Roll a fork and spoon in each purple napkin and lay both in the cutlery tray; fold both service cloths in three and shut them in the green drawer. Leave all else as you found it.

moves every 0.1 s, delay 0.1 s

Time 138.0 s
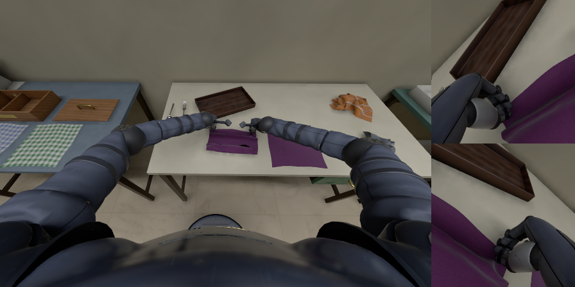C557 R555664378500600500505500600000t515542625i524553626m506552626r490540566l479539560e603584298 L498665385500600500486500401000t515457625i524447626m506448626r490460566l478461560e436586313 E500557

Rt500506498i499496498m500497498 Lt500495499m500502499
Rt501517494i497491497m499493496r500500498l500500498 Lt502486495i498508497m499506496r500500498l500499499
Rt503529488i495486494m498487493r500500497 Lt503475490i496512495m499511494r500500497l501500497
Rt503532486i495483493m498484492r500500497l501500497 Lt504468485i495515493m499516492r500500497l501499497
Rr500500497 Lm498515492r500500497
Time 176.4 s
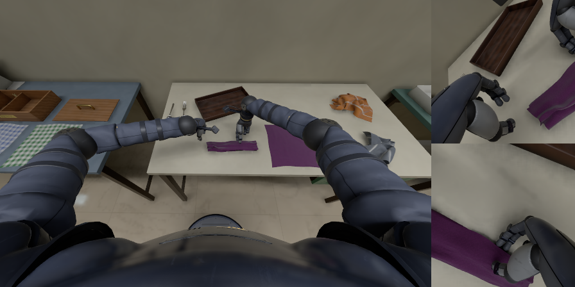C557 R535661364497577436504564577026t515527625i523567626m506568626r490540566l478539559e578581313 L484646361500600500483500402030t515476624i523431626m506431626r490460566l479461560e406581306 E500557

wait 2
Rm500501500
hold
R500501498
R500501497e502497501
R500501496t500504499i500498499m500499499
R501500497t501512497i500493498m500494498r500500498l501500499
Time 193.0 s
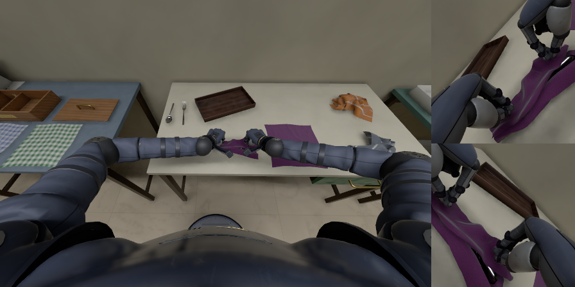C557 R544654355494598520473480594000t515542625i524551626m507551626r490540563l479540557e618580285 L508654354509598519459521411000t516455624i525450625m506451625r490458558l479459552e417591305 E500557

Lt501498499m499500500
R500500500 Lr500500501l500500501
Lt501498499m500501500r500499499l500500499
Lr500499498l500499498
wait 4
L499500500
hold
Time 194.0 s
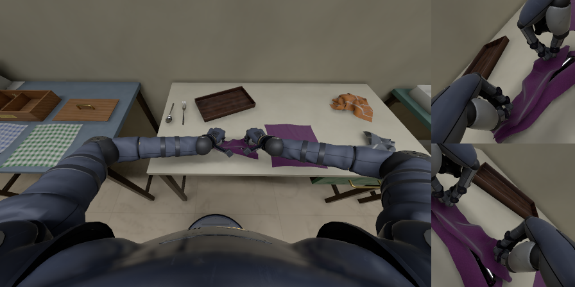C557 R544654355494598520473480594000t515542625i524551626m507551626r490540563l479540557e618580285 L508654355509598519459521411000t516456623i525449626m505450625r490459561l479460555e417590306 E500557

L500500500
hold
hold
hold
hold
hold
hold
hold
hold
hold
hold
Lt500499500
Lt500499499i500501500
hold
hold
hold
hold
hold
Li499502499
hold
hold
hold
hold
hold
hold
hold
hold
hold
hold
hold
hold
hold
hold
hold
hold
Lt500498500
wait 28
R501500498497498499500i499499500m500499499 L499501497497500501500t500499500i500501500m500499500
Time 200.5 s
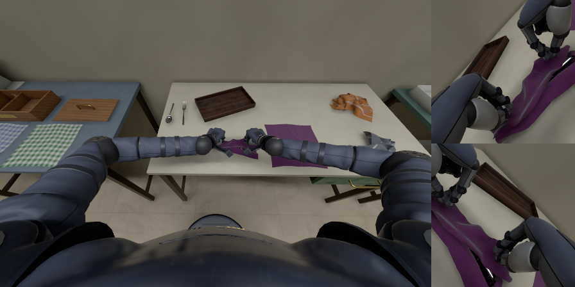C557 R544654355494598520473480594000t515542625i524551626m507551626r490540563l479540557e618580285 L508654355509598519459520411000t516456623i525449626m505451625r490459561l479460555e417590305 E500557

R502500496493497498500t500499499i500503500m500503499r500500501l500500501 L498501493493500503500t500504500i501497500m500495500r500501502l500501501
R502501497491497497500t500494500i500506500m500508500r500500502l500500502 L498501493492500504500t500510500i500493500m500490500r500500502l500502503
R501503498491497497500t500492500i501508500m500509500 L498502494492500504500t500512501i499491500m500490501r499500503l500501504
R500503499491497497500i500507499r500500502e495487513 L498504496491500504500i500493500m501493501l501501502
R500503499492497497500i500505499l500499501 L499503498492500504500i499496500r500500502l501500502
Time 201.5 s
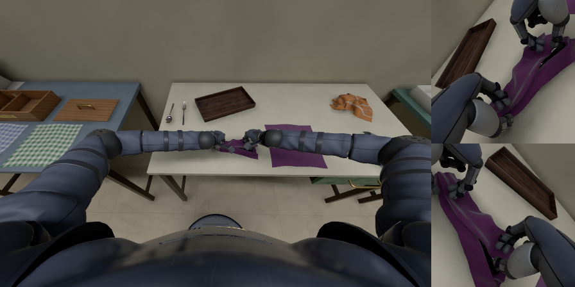C557 R545658353500600499466500594011t515534625i524560625m507560625r490540566l478539560e616574292 L506658351500600501458500409013t515467624i524439626m506439626r490460566l479461560e420587309 E500557

R500509500 L500508500499500500500
R500505500
hold
hold
R500500504 L500500504
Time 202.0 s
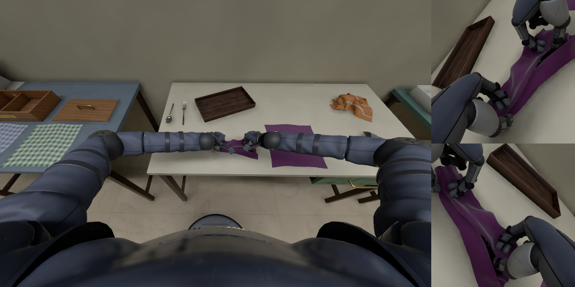C557 R545662353500600499466501594011t515534625i524560625m507560625r490540566l478539560e615575292 L506661351500600500458500409012t515467624i524439626m506440626r490460566l479461560e421587309 E500557

R500501508 L499501508
R500501510 L500500509
R500501509 L500500508
R501500509 L500500508
R500500509 L500500508
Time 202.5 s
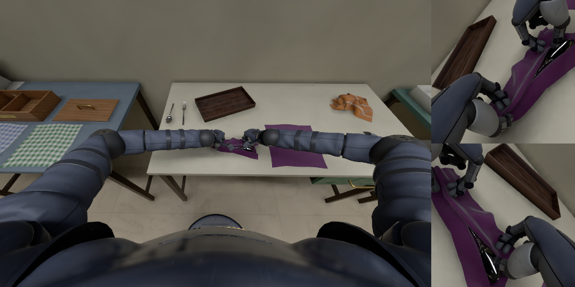C557 R545662357500600499466501594011t515534625i524560625m507560625r490540566l478539560e613575294 L506661355500600500458500409012t515467624i524439626m506440626r490460566l479461560e422587309 E500557

R500501509 L499500509
R500501509 L499501509
R501500509 L499501509
R500500509 L500500508
R500501509e495497506 L500500508t500500501
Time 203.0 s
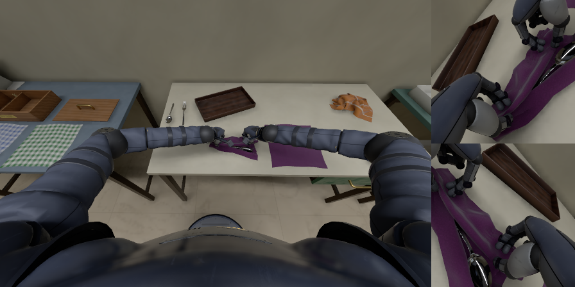C557 R546662362500600499466501594011t515534625i524560625m507560625r490540566l478539560e611575296 L506661360500600500458500409012t515467624i524439626m506440626r490460566l479461560e424586310 E500557

R500501509e495497506 L500500509
R501501509e496498505 L499500509
R500499509 L499499508t500499500
R500493506 L500494506
R500486503 L500489503
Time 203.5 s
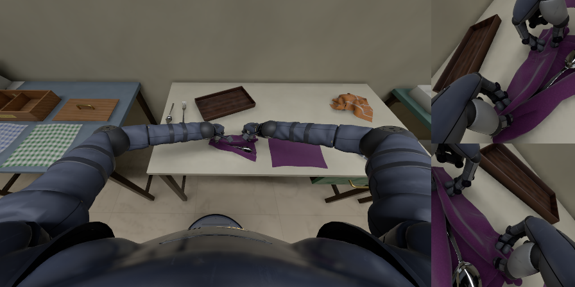C557 R546662367500600499466501594011t515534625i524560625m507560625r490540566l478539560e608574299 L506661364500600500458500409012t515467625i524439626m506440626r490460566l479461560e425585311 E500557

R500482502 L500486501e497490504
R500483501 L500486502
R500490500 L500492501
hold
hold
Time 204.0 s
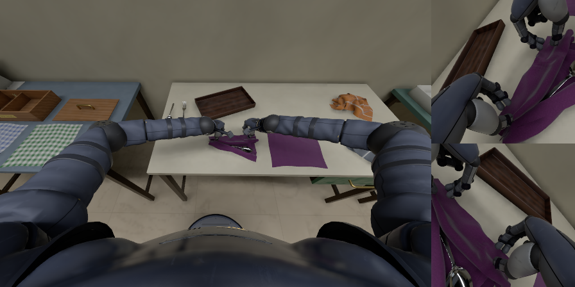C557 R546655368500600500466500594011t515534625i524560625m507560625r490540566l478539560e610569300 L506655365500600500458500409012t515467625i524439626m506440626r490460566l479461560e424582313 E500557

hold
R507497504 L493496504
R515493507 L486493507
R518492508 L483492509
R517492508 L484493509
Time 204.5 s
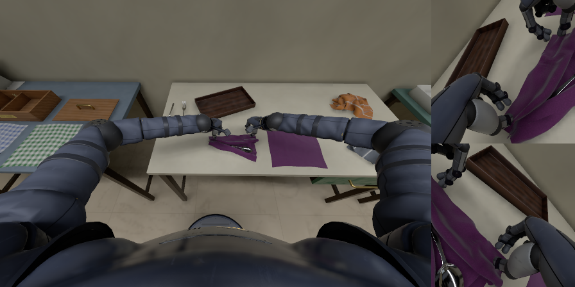C557 R550653370500600499466500594011t515534625i524560625m507560625r490540566l478539560e611568299 L502653367500600500458500409012t515467625i524439626m506440626r490460566l479461560e422580313 E500557

R517492508 L484492509
R516492508 L485493508
R510496504 L491496504
Re500496501 L497499501
hold
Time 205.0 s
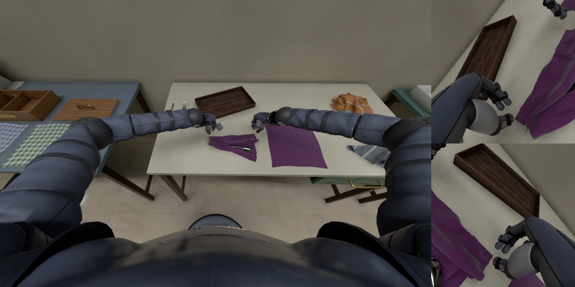C557 R558650373500600499466501594011t515534625i524560625m507560625r490540566l478539560e614564298 L495650371500600500458500409012t515467625i524439626m506440626r490460566l479461560e417577312 E500557

hold
hold
hold
R496500479500498500500t500502500m500499500 L512500491500502500500t500496499i500502499m500502499
R491501458500496500500t500509498i499496499m499496499r500500499l501501499 L523501482500505500500t501487496i499506498m500506497r500500499l500499498e509502503
R490502453501495500500t500504500i500497500m500497500r499500500l501500500 L527502478501505500500t500496499i500502499m500502499r500500501l500500499e511503503
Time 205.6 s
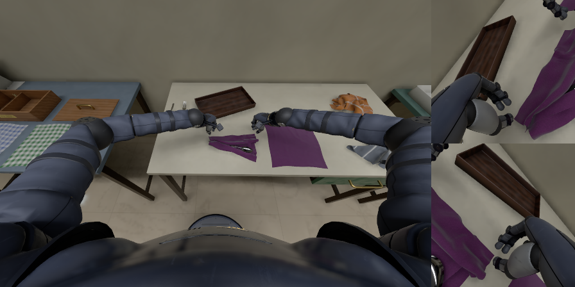C557 R557650369500600499465501593011t515534625i524560625m507560625r490540566l478539560e615564296 L497650370500600500457500410010t515466625i524440625m506440626r490460566l479461560e418578312 E500557

R491503455500495500500t500506498i500497499m500497499 L525502480501505500500t501490497i499505499m500505498r500499499l500500498
R491504461500495500500t501514495i499493498m500493497r500500498l500500498 L522504482500505500500t502484493i499508497m499508496r500500497l500500497
R492505467500494500500t500501500i500499500m500499500r501500500l500501500 L517506486499505500500t503479490i498511496m499510495r500500497l501500497
R493506473499494500500t501505498i499497499m500497499r500500499l500500499 L514506488500505500500t499507502i500497501m500497502r500500502l500500502
R495507478499495500500t499493502i501501501m500502502r500500501l500500501e503501495 L510507490500505500500t499507503i500497501r500500501l500500501
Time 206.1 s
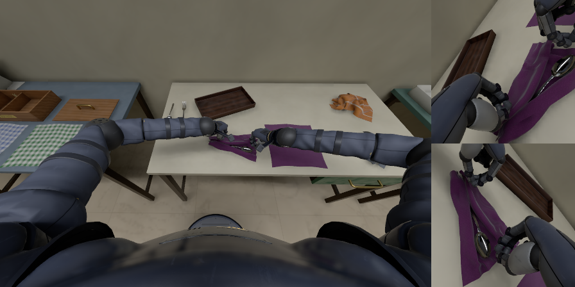C557 R551652347500600501455500589000t516545622i523555624m506554624r490540565l479539558e623567286 L510652359500600500448500415000t516453621i523446624m506448622r490460563l479461556e424580314 E500557

R496509484500496500500r500500501 L508508493500504500500t499509504i501499502m501497503r500500502l500500503
R498512489 L505510495500503500500t500500501i500500501m501500500l500500501
R499515492499499500500 L502511497t500502501i500501500m500500501r500500501
R499514496 L500512498l500500501
R499513497 L500510497
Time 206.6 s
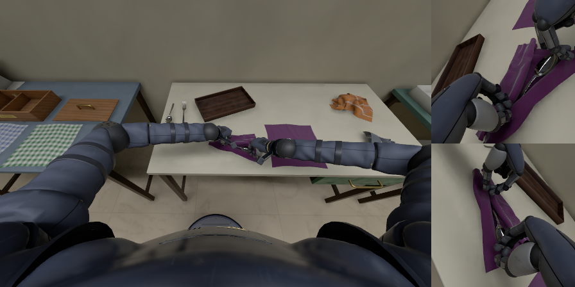C557 R550658338500600500450500587003t515538624i524556625m506556626r490540566l479539559e623570284 L513657356500600500442500418001t515460624i523444625m507445625r490460566l478461559e426583313 E500557

R499511498 L501508495
R499508499 L501504494
R500506500 L500502492
R500505500 L499501490
R500503500 L500501488
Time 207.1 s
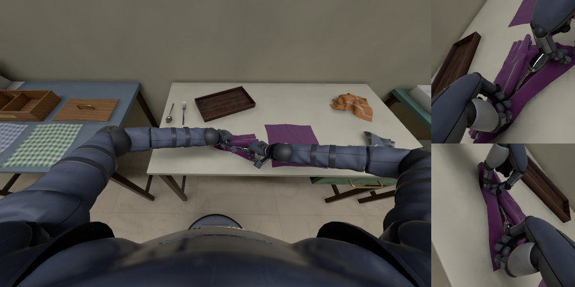C557 R549663338500600499450501586003t515538624i524556625m506556626r490540566l479539559e622573284 L514661353500600500442500418002t515462625i524444625m506444626r490460566l478461560e426586311 E500557

R500502500 L499501489
L500502489e497500499
R500501499 L500503491
L500505492
R500501498i499500500 L499507493
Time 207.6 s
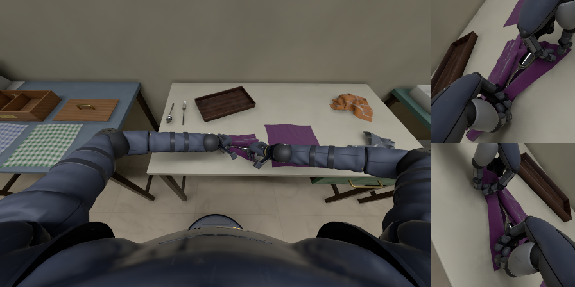C557 R549664338500600500450501587003t515538624i524556625m506556625r490540566l479539559e622574284 L514662347500600500442500418003t515462625i524444625m506444626r490460566l478461560e425587310 E500557

L499507493
L500504496
hold
hold
R501501493 L499492499t500501500
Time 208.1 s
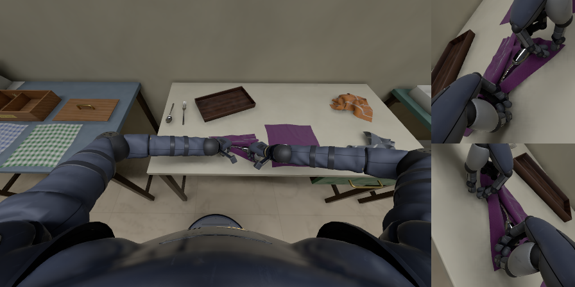C557 R549664337500600500450501587003t515538624i523556625m506556625r490540566l479539559e622574284 L513665344500600500442500418002t515462625i524444625m506444626r490460566l478461560e425589309 E500557

R501501486i501500500 L499485498
R500501484 L498483498
R500500486 L496486497
R500500489 L493489497
R500501492 L489491497
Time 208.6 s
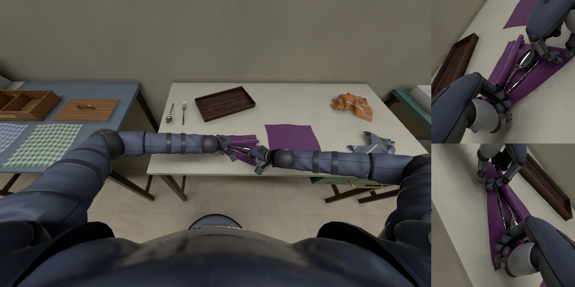C557 R549664331500600499450501587003t515538624i524556625m506556625r490540566l479539559e624575280 L512658343500600500442500418003t515463625i524444625m506444626r490460566l478461560e422587310 E500557

R500501494m500500499 L482492496
R500499496 L478492495e478490496
R499493498 L477494495e478490495
R499486501 L478496496e479493493
R499482503m500500501 L481497497e482495493
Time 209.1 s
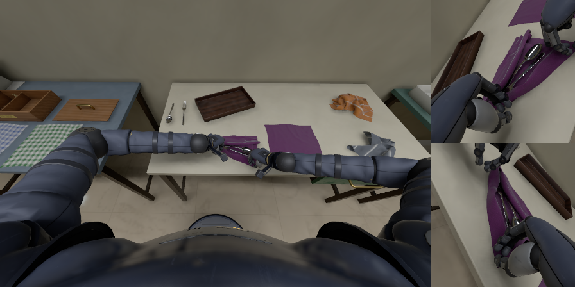C557 R549663328500600499450501587003t515538624i524556625m506556625r490540566l479539559e625574278 L503654341500600500442500418003t515463625i524444625m506444626r490460566l478461560e412583308 E500557

R498481504e502488504 L485497498e486495495
R492484506e498492508 L490499499
R486489509e493499512 L495500500
R478494511e488504517 L498500500
R475497512e484506520 L498500500
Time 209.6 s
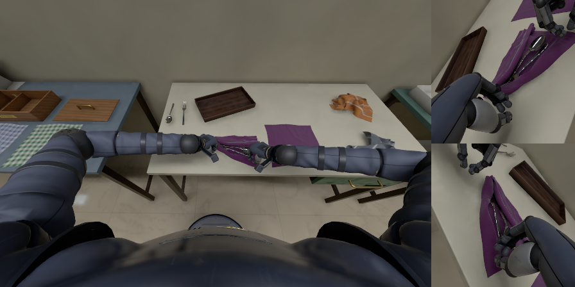C557 R546655331500600499450501587003t515538624i524556625m506556626r490540566l479539559e625571282 L495653340500600500442500418003t515463625i524444625m506444626r490460566l478461560e405581305 E500557

R483498508e489504513
Re497502504
hold
hold
hold
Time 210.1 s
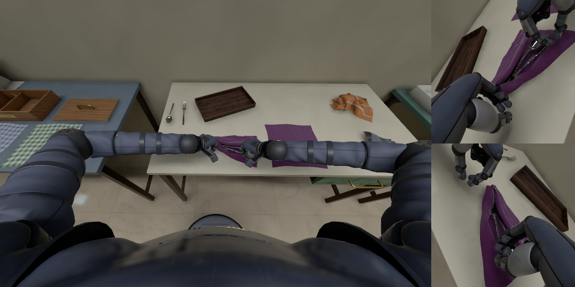C557 R539653335500600499450501587003t515538624i524556625m506556626r490540566l479539559e620572287 L495652340500600500442500418003t515463625i524444625m506444626r490460566l478461560e405580305 E500557

R499500500
R492501503 L496499500
R481503508 L489498500
R474506511 L484498500
R475507510 L483498500
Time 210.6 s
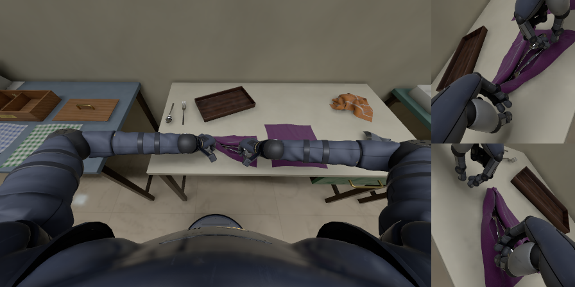C557 R535654336500600499450501586003t515538624i524556625m506556626r490540566l479539559e617574290 L493652340500600500442500418003t515463625i524444625m506444626r490460566l478461560e402580304 E500557

R480507508 L486498500
R486508506e487506509 L490499500
R492511503e490506505 L495499500
R497514501e494507501
R499514500
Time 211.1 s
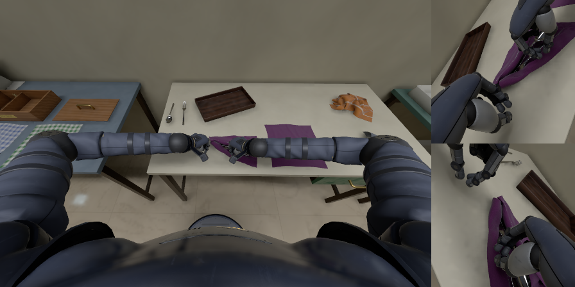C557 R525659340500600499450501587003t515538624i524556625m506556625r490540566l479539559e609579296 L486651340500600500442500418003t515463625i524444625m506444626r490460566l478461560e398578301 E500557

R499512500
R499509498
R497504494
R496501489 L500500499
R495501484
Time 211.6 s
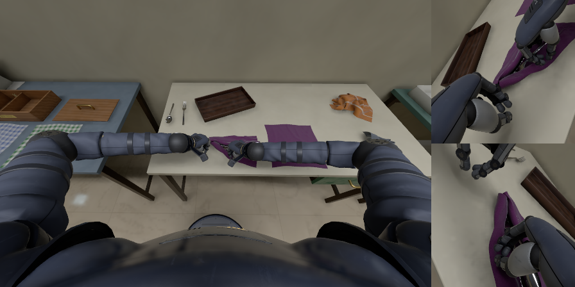C557 R524665340500600500450501587002t515538624i524555625m506555625r490540566l479539559e607583296 L486651340500600500442500418003t515463625i524444625m506444626r490460566l478461560e398578301 E500557

R494501480
R494501477i499501500
R494501477500500500500e501506495
R494501479e500505497
R495501482m500501500
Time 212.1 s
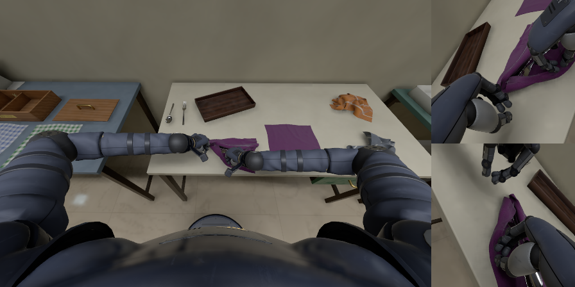C557 R521665329500600500450500587003t515538624i523556625m506556625r490540566l479539559e607586293 L486651340500600500442500418003t515463625i524444625m506444626r490460566l478461560e398578301 E500557

R497501487
R499497492i501500501
R501490496
R503483499t501503500i500499500m500499500
R506480500t501500500
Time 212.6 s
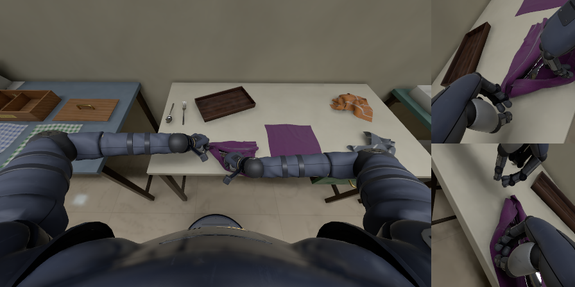C557 R520662323500600500450500587003t515538624i524557626m506556625r490540566l479539559e608587292 L486651340500600500442500418003t515463625i524444625m506444626r490460566l478461560e397578301 E500557

R511481502t500499500
R520485503
R531489504e524478487 L500500500
R543493506e530474480
R538495506e525479480
